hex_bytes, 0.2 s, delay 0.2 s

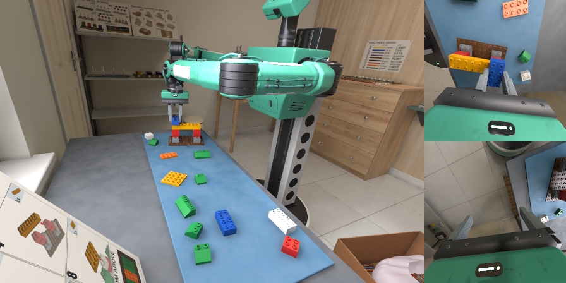R -176 209 1137, -1 100 1, 24 1 -97, 110. L -146 283 870, 0 100 0, -99 0 -16, 30. Base. Camera 401, 3 40 91, 100 -6 0

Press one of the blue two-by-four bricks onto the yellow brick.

800800800800800800000800800800800800800D52800800800
